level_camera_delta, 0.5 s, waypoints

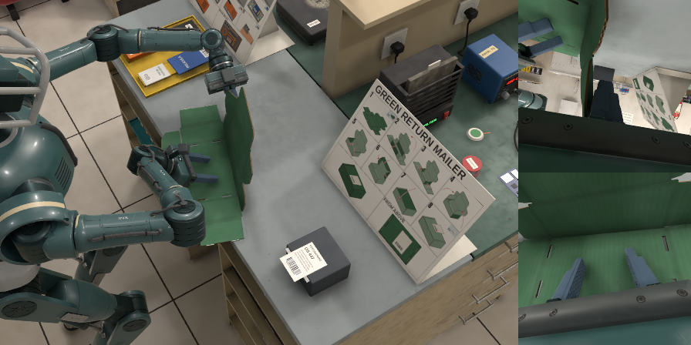R -155 1401 1007, 76 58 29, 35 0 -94, 60. L -76 1314 1136, 32 47 -82, 93 1 37, 0. Base. Camera 2278, -1 82 58, 100 1 0

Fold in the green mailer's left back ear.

R499510498499500503500 L526568540499498499500
